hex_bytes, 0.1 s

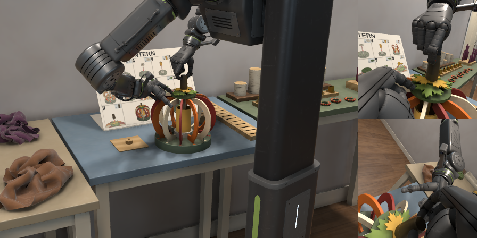R 22 437 1570, 0 100 0, -67 0 -74, 9, tips 15 25 90, 15 55 91, 5 38 53, -9 36 47, -18 35 43. L -22 488 1515, 79 60 13, 0 20 -98, 56, tips 13 7 104, 12 -86 104, 5 -36 62, -8 -33 56, -18 -33 50. Base. Camera 1472, 0 35 94, 100 -1 0

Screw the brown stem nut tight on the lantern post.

8078098017F880A850FFF8008008008008008008008008008008008008008008008008008008008008004FE80080080080680B80E800800800800800800800800800800800800
